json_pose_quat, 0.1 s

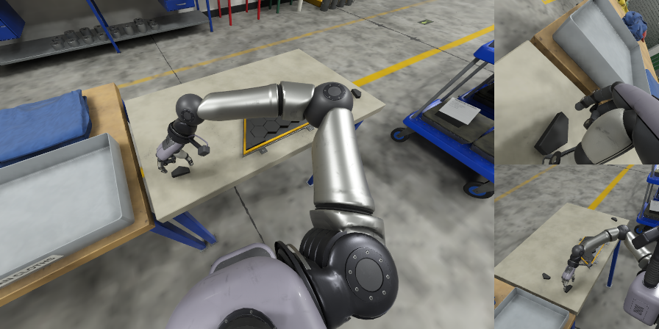R 436 81 43, -1 0 -100, 0 100 0, 44, tips 12 0 105, 12 78 105, 5 36 62, -8 33 55. Base. Head -21 58. Camera 116 -25 474, 50 -19 -85, -36 -93 0
{"arm": {"position": [0.436, 0.081, 0.043], "rotation": [0.003, -0.001, -1.000, 0.000], "gripper": 0.044, "thumb": [0.012, 0.000, 0.105], "index": [0.012, 0.078, 0.105], "middle": [0.005, 0.036, 0.062], "ring": [-0.008, 0.033, 0.055]}, "base": [0.000, 0.000, 0.000], "head": [-0.363, 1.011]}

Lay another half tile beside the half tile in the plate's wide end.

{"arm": {"position": [0.436, 0.083, 0.042], "rotation": [0.001, -0.002, -1.000, -0.002], "gripper": 0.045, "middle": [0.005, 0.037, 0.061]}, "head": [-0.362, 1.009]}
